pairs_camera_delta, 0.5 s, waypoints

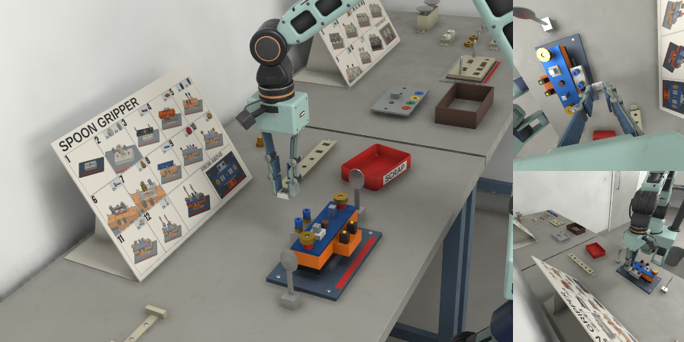R 54 25 1365, 10 88 47, -86 -16 48, 23. Base. Camera 814, -8 -87 -48

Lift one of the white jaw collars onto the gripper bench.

position x=-19 y=+77 z=+55 rotation rx=+0.3 ry=-0.4 rz=+0.7 grip=-9 | base forward=+0 left=+0 turn_left=+0.0
